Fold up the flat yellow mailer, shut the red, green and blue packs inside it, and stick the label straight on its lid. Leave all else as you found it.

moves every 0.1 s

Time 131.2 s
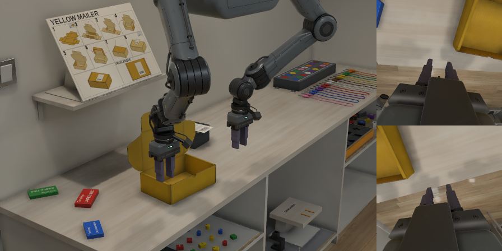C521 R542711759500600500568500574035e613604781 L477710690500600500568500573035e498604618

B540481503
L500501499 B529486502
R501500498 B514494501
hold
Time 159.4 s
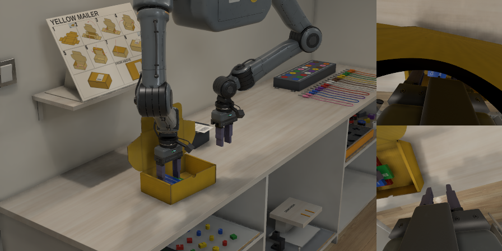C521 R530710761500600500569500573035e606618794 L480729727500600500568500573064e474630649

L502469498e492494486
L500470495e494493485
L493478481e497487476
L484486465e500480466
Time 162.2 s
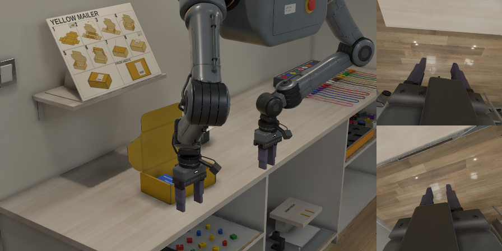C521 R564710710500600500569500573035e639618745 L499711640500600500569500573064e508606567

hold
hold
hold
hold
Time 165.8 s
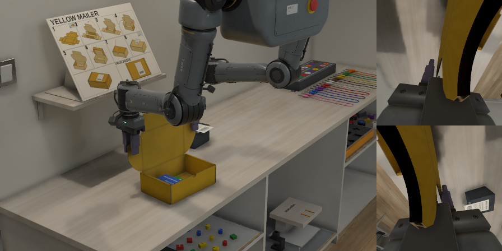C521 R501701775500600500427500569016e577634735 L449701720500600500573500432019e494634645

hold
hold
hold
R501500499500503500500 L501500500500498500500
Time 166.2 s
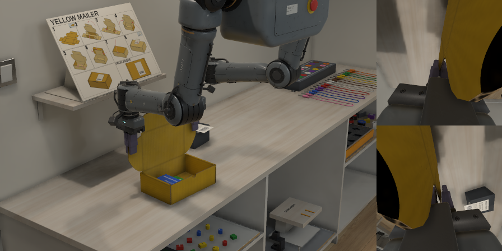C521 R501701775500600500428500569016e577634735 L448701720500600500573500432006e494634645

R505500493500521500500 L506500497500485500500
R509500486500540500500 L511500493500470500500
R509501480500548500500 L516500492500459500500
R505501479500550500500 L518500494500452500500
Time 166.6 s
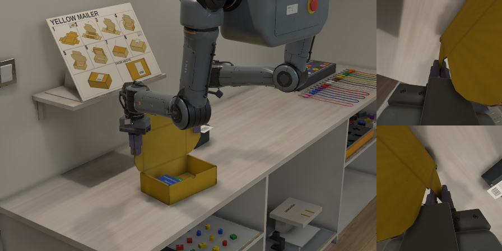C521 R504701769500600500479500598016e582636728 L454701717500600500597500475006e499636641

R501501478501550504500 L521500497501450501500
R498502477503549508500 L523501500504451502500
R497503476506547514500 L525504502507453503500
R495504478511544520500 L524505503510456505500
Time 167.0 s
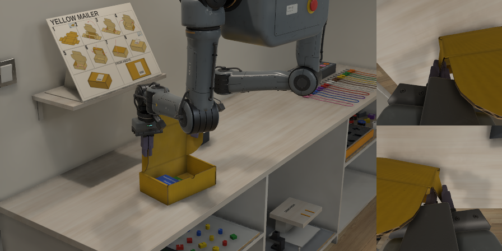C521 R503702759485598511551498586016e594637722 L463702717494600506588503547006e505637634

R497506480515537524500 L521507502513463506500
R499507483518529526500 L518508500514472507500
R504510486523518528500 L514511497515483510500
R508513489528507528500 L511514493517493514500
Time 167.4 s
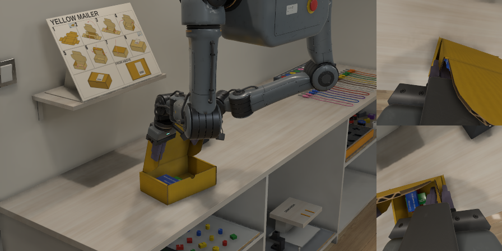C521 R504706753458578547579506561016e608635729 L470706717476594523565498576006e507636622

R511514490529501526500e502501485 L510516491516499516500
R509514491527500523500e488504479 L508516493515501515500
R506512494524500521500e476505468 L506515495513501514500
R504510495520498516500e472503464 L504512496511500512500
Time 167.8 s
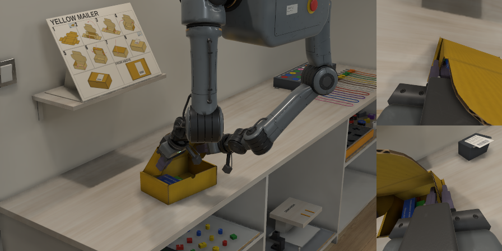C521 R508711750438537569577510563016e605636720 L473713713456580542565496576006e508634611

R504509496517497511500e468501467 L503510497509500510500
R504509499515497509484e461500471 L503509499507500508500
R503506498511495504500 L501506499504501505500
R503502499507493498500
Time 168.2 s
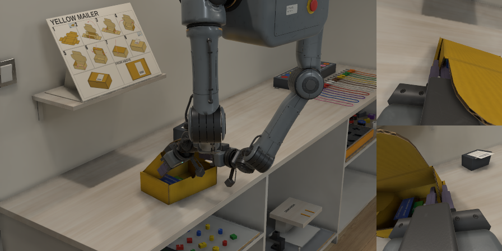C521 R510714749431517570572504570016e592636708 L474716712449571548566496575006e510634610

R503501502504495496500
R502500501501498498500 L501500501
R500500500
L499500500501499501500
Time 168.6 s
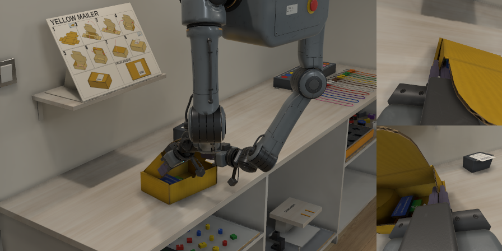C521 R510714749429517568569501572006e594636710 L474716712449571548566496575006e510634610

hold
L499500500
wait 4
R500500501
hold
hold
hold
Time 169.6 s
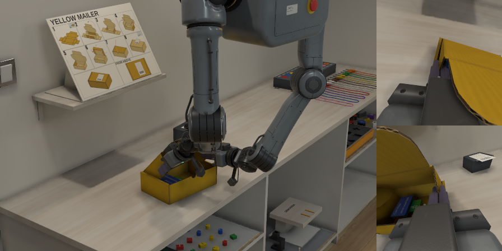C521 R510714749429517568569500572006e594636711 L474716712449571548566497575006e510634610

L500500500501500500518
hold
R501500500
hold
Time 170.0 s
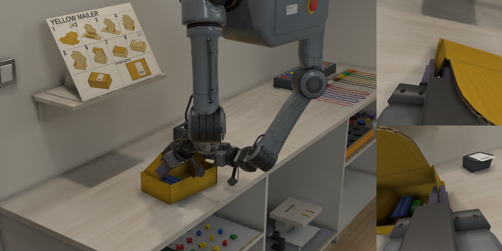C521 R510714750429518568570501572006e594636711 L474716712449571549566496575024e510634610

hold
hold
L504494495
L512480485
L510474474498502501500
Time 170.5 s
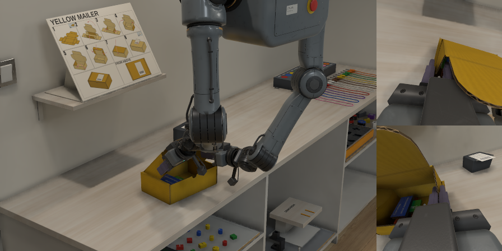C521 R510714750429518568569501572006e595636711 L477712710449571549566496575024e511633606

L495478468495508502500
L481478473490517503500
L477470486485526504500
L480464501482531504540
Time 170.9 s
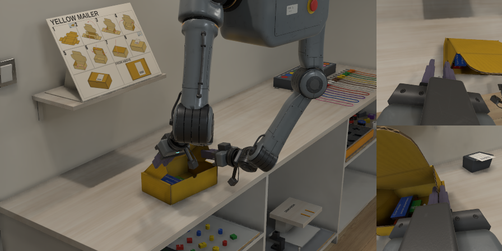C521 R510714749429518568570501572006e595636711 L472700699458576549582509556024e498626590

L486464510482532504540
L490465513483530504540
L495469514485527504540e492504512
L499473515486524504540e524519523
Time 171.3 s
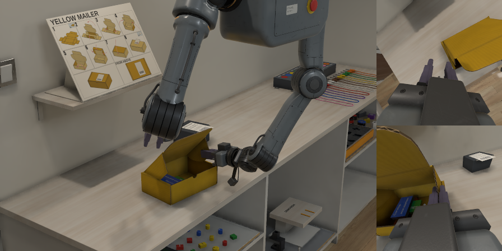C521 R510714749429518568569501572006e595636711 L467687703473585544596522516031e484623590

L503477516486523503538e550530538
L513484521484527504500e555531557
L526493528481532504500e545525571
L534497533480535505500e531516574
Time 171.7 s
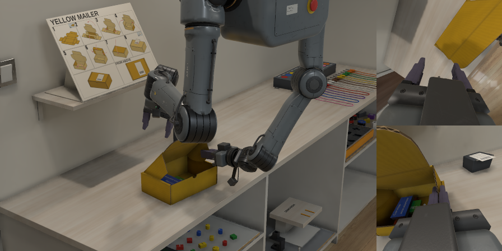C521 R510714749429518568569501572006e594636711 L472678713485594529590525465076e504635613

L535500534480534505500e518508568
L534509531486524503500
L531518527492513502500
L521526511497505501500
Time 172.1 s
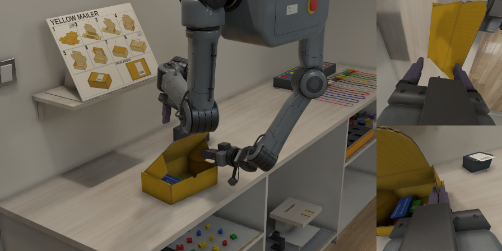C521 R510714750429518568569501572006e595636711 L487682726488598513569518430076e504637635

L513530497
L508530491499500498500
L505527493497500497500
L502526498496499496500
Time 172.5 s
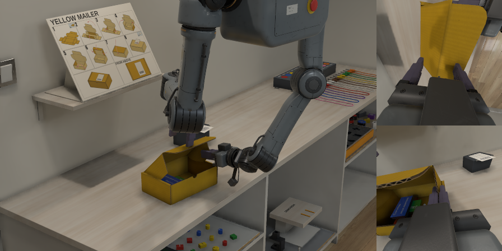C521 R510714749429517568569501572006e594636710 L491694725490599510568514428076e497636633

L499526501496499496500
L496524505497500496500
L493521507497500497500
L495513505
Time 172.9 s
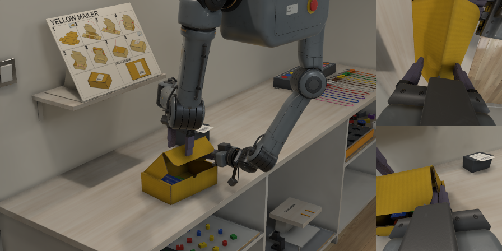C521 R510714749429517568569501572006e594636711 L490702726495600504568506427076e496636640

L498505502501499500503
L503495502504499502500
L507485504506499505500
L505482506506499505500
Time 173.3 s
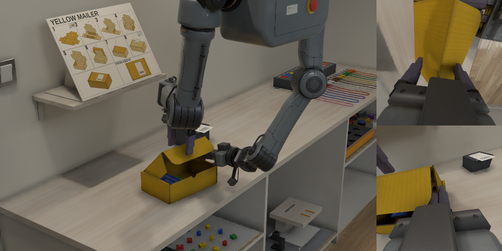C521 R510714750429518568570501572006e594636711 L491700728493600506568509428080e495635638

L499486504504499503500
L498492503
L499497501
L500500501501500500500
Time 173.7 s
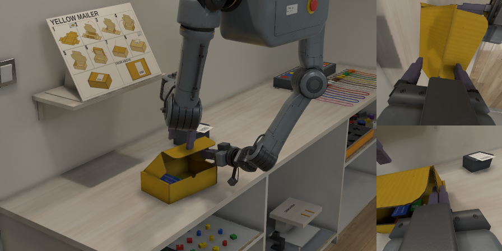C521 R510714750429518568570501572006e595636711 L490696729490599509568513428080e494635637

hold
hold
R500499499500500501516 L500500500
hold
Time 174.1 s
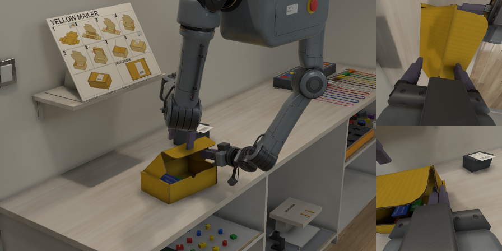C521 R510714750429518568570501572006e595636711 L490696729490599510568514428080e494635637

hold
R500500500
hold
hold
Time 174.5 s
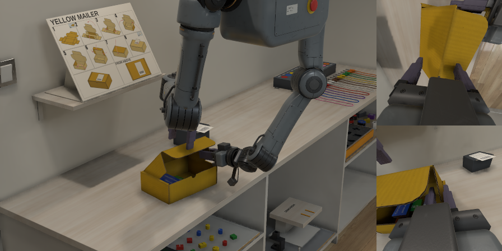C521 R510714749429518568570502572022e594636711 L490696729490599510568514428080e494635637

R501499499
R508498492
R517496485
R523495484 L503503498503500502500
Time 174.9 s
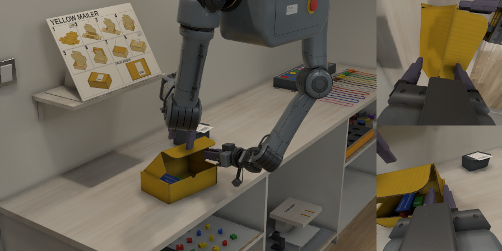C521 R515713745429518568570502572022e598636709 L491697729490599511568515429080e494635637

R524494490501499499540 L506506496505501505500
R520495500501492492540 L506509494505501505500
R516496508500485484540 L505510494504500504500
R517497512499481479540 L506510496504500503500
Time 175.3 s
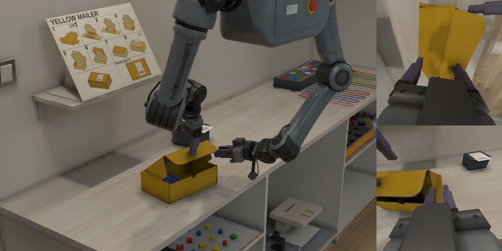C521 R524711746424530557557491581022e617633720 L493700726483597517567524429080e482633633

R512498516499476475540e551473567 L504508497504500503500
R508498521499472471540 L502506497503500503500
R497500523499470468540 L500504499
R485504521499469467540
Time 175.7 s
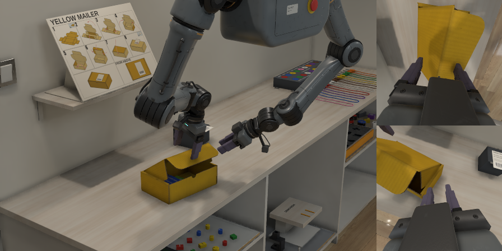C521 R525711754428565525511475596039e632620752 L494702725480596521566529430080e475630632

R479506516499470469538
R479507514499473471500
R480509510499474471500
R479513505499474471500
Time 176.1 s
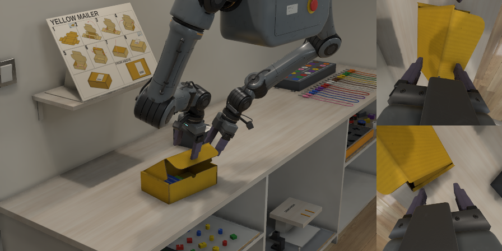C521 R517715759458591501460481590070e617616770 L494702725480596521566529430080e475630632

R479515500499474471500
R481514496499477474500
R485511496499483480500
R492509497499492489500
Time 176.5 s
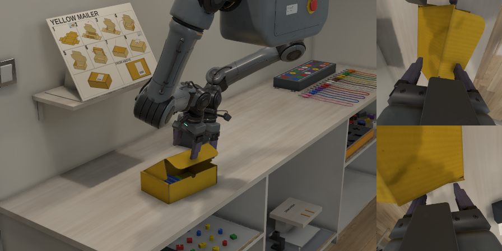C521 R510721758491599493432499573070e587620771 L494702725480596521566529430080e475630632

R497508498
R502508498
R501507497
R502507497 L500500500501500500500
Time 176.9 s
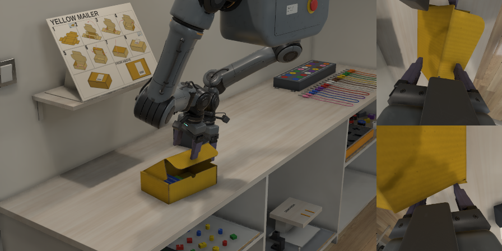C521 R510723758492599493432500573070e584620770 L494702726480596521566529430080e475630632

R503509496500500500500
R504510496
hold
hold
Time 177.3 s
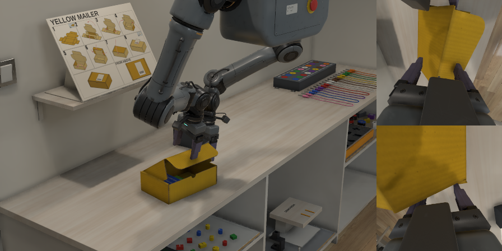C521 R510723757491599492432500573070e584621770 L494702726480596521566529430080e475630632

L507510504501500501500
L511518508
L503518511
L493515512499501499500
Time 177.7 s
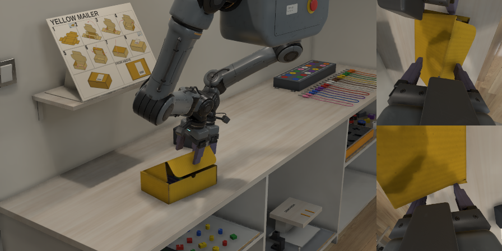C521 R510723757491599492432500573070e584621770 L496708729480596522565530430080e474630637

L488513514498500498500
L487511514497500497500
L492506509498500498500
hold
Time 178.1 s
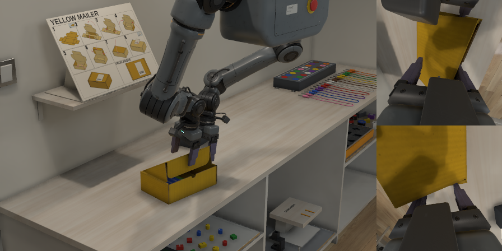C521 R510723757491599492432500573070e584621770 L492713734484597517566524429080e478630643

hold
L499500500
L499499499
L504495494503500502500
L508493489504500503500
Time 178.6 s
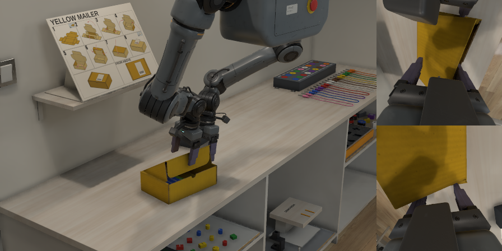C521 R510723757491599492432500573070e584621770 L492712734483597518566525429080e477630642

L501499496501500501500
L492506507497500498500
L492506508
L497503502
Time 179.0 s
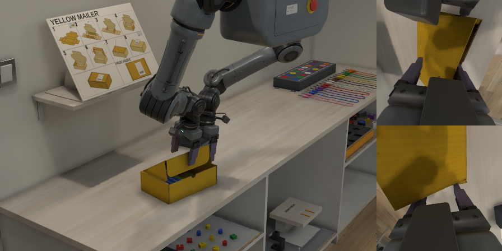C521 R510723757491599492432500573070e584621770 L492712734484597517566524429080e478630643

hold
hold
L504496493503500502500
L508493489504500503500
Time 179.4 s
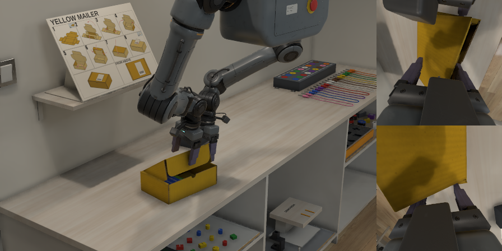C521 R510723757491599492432500573070e584621770 L493711732482596520566527429080e477630642

L502499496501500501500
L493506507497500498500
L492506507
L497503502
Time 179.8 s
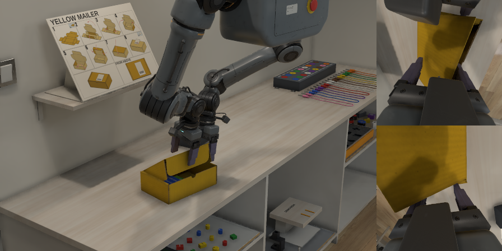C521 R510723757491599492432500573070e584621770 L492712734484597518566524429080e478630643

hold
hold
L500504499495500496500
L501508497491500492496
L504514495494500494500
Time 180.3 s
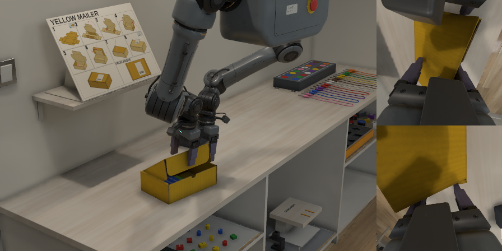C521 R510723757491599492432500573070e584621770 L492714734488598513567518428080e483632645

L506518492499500499488
L512513484504500504500
L519509477505500505490
L520513476504500504488
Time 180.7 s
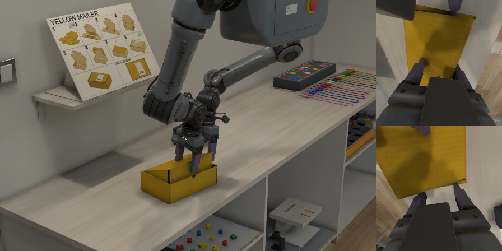C521 R510723757491599492431500573070e584621770 L496719729486598515567520429069e480631641

L513518484503500502500
L506517491501501501500
L502512495
L502506497
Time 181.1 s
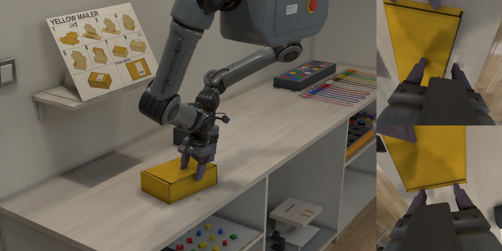C521 R510723757491599492431500573070e584621770 L499725726483597518566525429060e478631641

hold
hold
R504495497 L502488497
R505482499502500500462 L500475493499500499460
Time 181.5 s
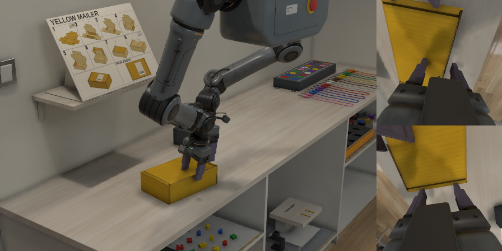C521 R511722757492599492431500573070e585621770 L500723725483597518566524429060e478631640

R510479510507499507500 L489475479498500498460
R518485521513498514500 L477484464497499497460
R523491521516497517500 L477490457496499496468
R520492519517496518500e549478513 L479492460496500497500
